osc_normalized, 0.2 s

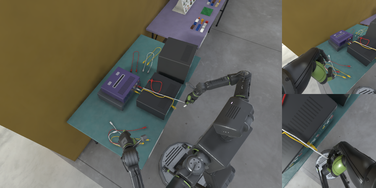R 343 -219 120, -10 74 -67, 33 -61 -72, 0, tips 17 39 106, 20 49 106, 7 45 63, -11 43 56, -22 42 51. L 379 335 419, 0 -42 -91, -100 0 -1, 11, tips 18 -28 106, 17 -66 108, 7 -43 74, -10 -40 66, -21 -40 59. Base. Camera 138 497 1391, 37 -36 -86, -70 -71 0

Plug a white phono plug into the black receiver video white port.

[0.021, -0.037, 0.075, -0.079, -0.045, 0.150, 0.99, 0.000, 0.000, 0.000, 0.000, 0.000, 0.000, 0.000, 0.000, 0.000, 0.000, 0.000, 0.000, 0.000, 0.000, 0.000, 0.000, 0.000, 0.000, 0.000, 0.000, 0.000, 0.76, 0.000, 0.000, 0.000, 0.000, 0.000, 0.000, 0.000, 0.000, 0.000, 0.000, 0.000, 0.000, 0.000, 0.000, 0.000, 0.000, 0.000, 0.000]
